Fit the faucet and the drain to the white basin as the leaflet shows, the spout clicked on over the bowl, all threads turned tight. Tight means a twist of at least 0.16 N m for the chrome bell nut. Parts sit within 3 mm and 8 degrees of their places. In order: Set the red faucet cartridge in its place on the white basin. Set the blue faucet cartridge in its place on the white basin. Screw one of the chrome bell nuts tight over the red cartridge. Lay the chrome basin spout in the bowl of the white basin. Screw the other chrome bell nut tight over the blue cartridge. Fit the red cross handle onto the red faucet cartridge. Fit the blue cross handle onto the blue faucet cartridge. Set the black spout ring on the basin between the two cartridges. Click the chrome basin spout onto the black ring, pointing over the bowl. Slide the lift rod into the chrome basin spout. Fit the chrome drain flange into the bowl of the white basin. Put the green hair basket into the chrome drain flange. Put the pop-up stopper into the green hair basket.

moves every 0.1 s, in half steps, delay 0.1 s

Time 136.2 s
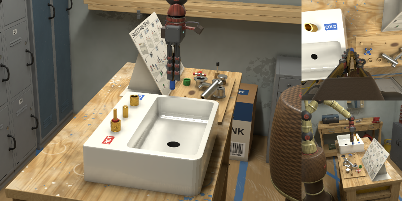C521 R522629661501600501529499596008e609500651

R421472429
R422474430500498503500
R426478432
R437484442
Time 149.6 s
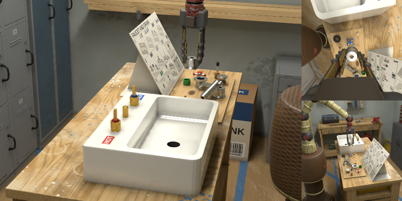C521 R540624688501600501406500534040e623496658

R453480423498460501500
R455482422498462501500
R453482423498462501500
R455484422498460501500
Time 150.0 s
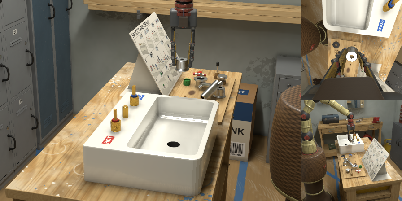C521 R530620671501600501400501506040e618496654

R455484422498460501500
R453484423498462501500
R454486425498462501500
R453488423498460501500
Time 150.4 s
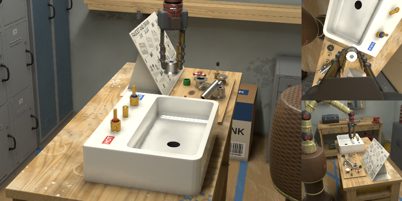C521 R520618654501600501403501477040e612498649

R455488422498460501500
R455488422498460501500
R455490422498462501500
R455492422498462501500
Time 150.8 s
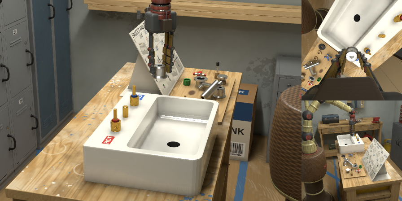C521 R509616638501600501414501450040e604501643

R453492423498460501500
R453492423498460501500
R455494422498462501500
R456496423498462501500
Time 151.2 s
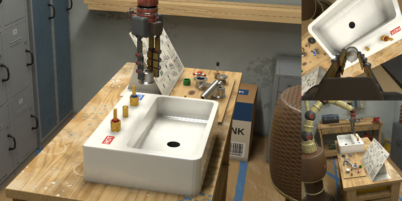C521 R499615621501600501432501427040e595506637

R456496423498462501500
R455500422498462501500
R452502419498464501500
R452508419498466501500
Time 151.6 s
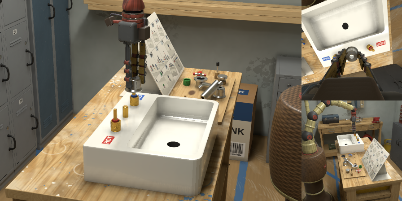C521 R489615604501600501455501411040e586514629

R456514423498474501500
R464522435498484501500
R477530460
R493540483498498504500
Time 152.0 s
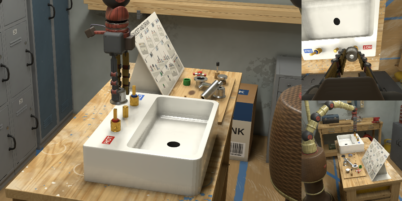C521 R478619588502600501473501404040e576525620

R502536499
R504524502
R503510500500500500500
hold
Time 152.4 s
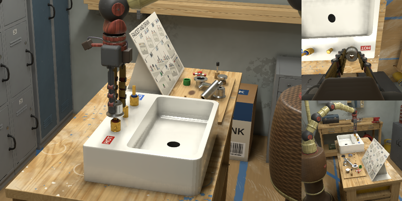C521 R477627586500600500474500403040e574528619

hold
hold
hold
hold
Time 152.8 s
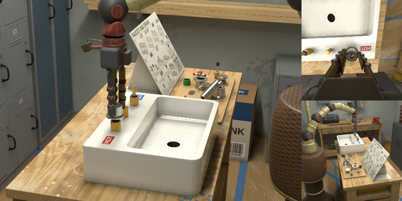C521 R477628585500600500474500403040e573528619

R507496503
R507496503
hold
R504494502
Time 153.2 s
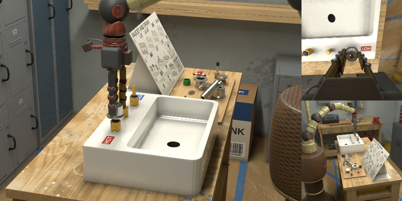C521 R477628586500600500474500403040e574528619

hold
hold
R504498499
R503502500
R503506500
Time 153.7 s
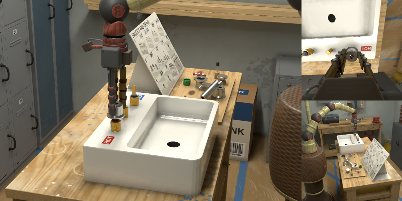C521 R477628586500600500474500403040e574528619

R503508500
R503508500
R503508500
R503506500
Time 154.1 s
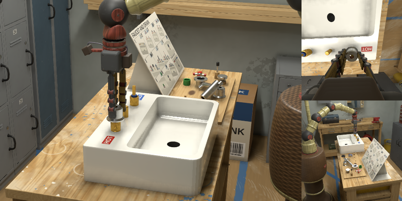C521 R477630586501600500474501403040e573529619

R504506499
R504506499
R503508500
R503508500
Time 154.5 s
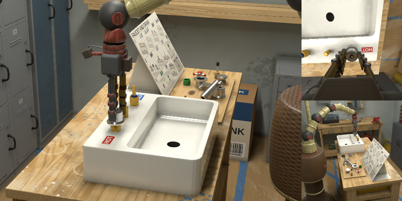C521 R477633586500600500474500403040e573530618

R503506500
R504506502
R504506502
R503508500
